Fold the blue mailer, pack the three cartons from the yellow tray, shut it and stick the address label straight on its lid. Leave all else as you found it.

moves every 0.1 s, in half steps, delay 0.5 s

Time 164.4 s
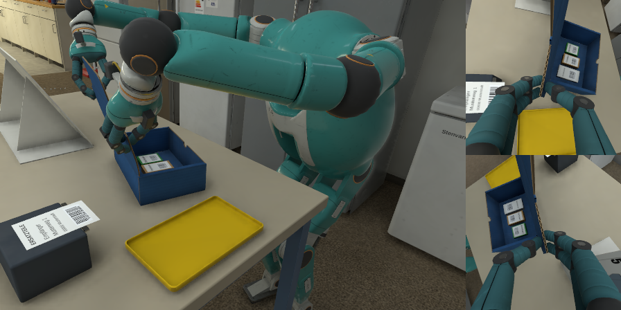C526 R419560461524581447404514477000t500492645i512506646m488508647e452525550 L461561393467581549570486570000t500509645i512494646m488492647e553526376

R526494496506534499500 L510492524499464494500
R527494495504534500500 L509492527500464496500
R527496495503534498500 L508494528499466498500
R528496492502536499500 L508496528500466500500
R531498493498536501500 L509498530501466502500i500510496m500512496
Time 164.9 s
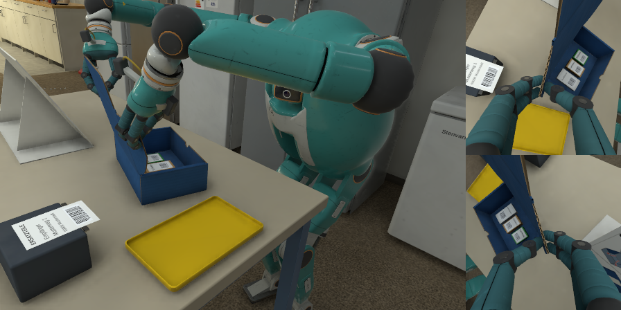C526 R424559462509585449402516509000t500492645i512506646m488510647e453520559 L465560396460585534542484590000t500508645i512494646m488492647e562521372

R532502495495532503500e506482517 L510502529500466504500
R533506497491530505500 L513504529499468510500
R534512498490530506500 L514508531499472514500
R535516500486528508500 L517514532500474516500
R538522501483526510500 L520518533501474521500
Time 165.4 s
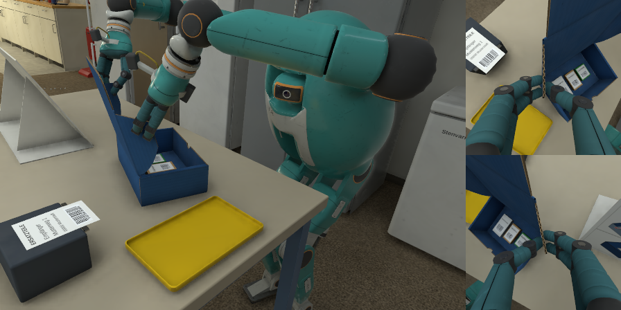C526 R431558462492586450410516541000t500492645i512506646m488509646e454515563 L468559403453586518509484598000t500508645i512492646m488494646e567516371

R537526499483526510500 L520522533501476521500
R534528498482524509500 L517524532501478521500
R528530500483520506500 L514524527503480517500
R524530502485516502500 L513524525507486515500e502520496
R522530501487510498500 L512524523509492511500t500486493i500508497m500510495e503516498
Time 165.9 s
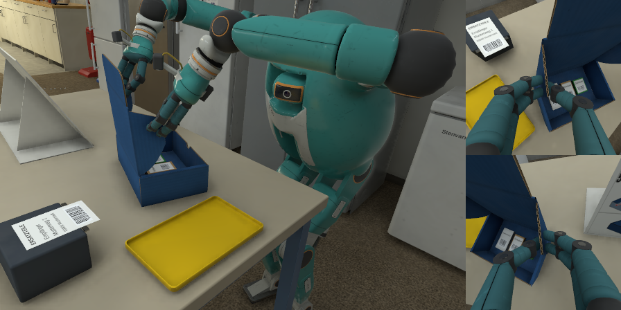C526 R440559462472579445424516562000t500492645i512506645m488508646e456513569 L472561410438579503484484597000t500509646i512493646m488494647e572516370

R517532501490504495500 L511528519510496508500
R513534502490502492500 L508528514510500505500
R511536503492500491500 L507530512512502500500
R508532502497496490500 L505528509511504498500
R505532501498494489500 L506528506510506497500
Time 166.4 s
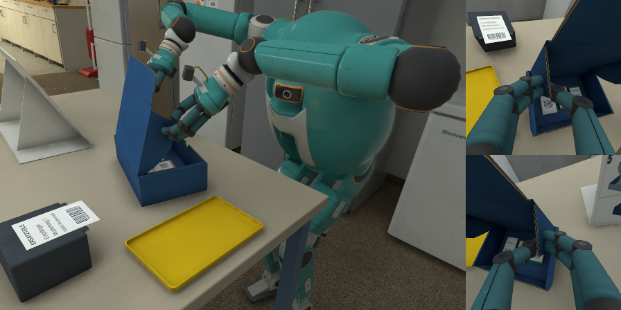C526 R449564463458568440434523572000t500491645i512506645m488508646e455519571 L478566417427568494470476593000t500509646i512492645m488494647e574521369

R505532501500492488500e503502512 L505528504510510494500
R504532502502492487500 L504528502510510494500
R502530503503490486500i500493498m500491497 L503528501510510494500
R502530503504490488500 L503526501509510492500
R500520500502494492500 L501518502
